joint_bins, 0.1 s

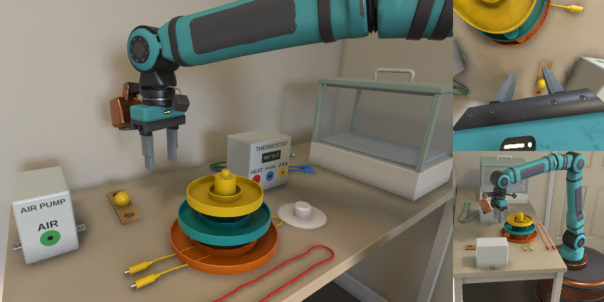R joints -28 8 92 0 80 6, 656 320 145, 0 0 -100, -38 92 0, 54. Camera 107 513 349, 79 -53 -31, -55 -84 3

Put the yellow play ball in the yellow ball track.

127 135 122 128 126 129 125
